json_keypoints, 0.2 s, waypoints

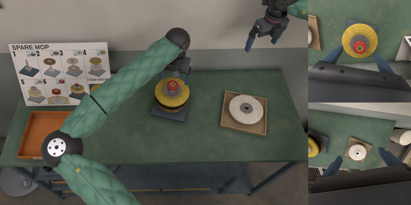R 715 -302 311, 0 0 -100, 0 -100 0, 110. L 751 48 208, 0 1 -100, 58 81 0, 95. Camera 196 329 1007, 50 -18 -85, -35 -94 -1
{"right": {"points": [715.6, -302.0, 431.3, 715.3, -236.9, 311.4, 715.4, -366.9, 311.3]}, "left": {"points": [751.2, 47.6, 328.1, 784.2, 95.2, 208.2, 717.4, 1.3, 207.9]}}

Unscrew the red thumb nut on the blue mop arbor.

{"right": {"points": [715.7, -301.8, 431.1, 715.5, -237.0, 311.0, 715.6, -367.0, 311.2]}, "left": {"points": [749.9, 49.8, 293.3, 774.5, 85.5, 173.4, 724.5, 15.3, 173.2]}}
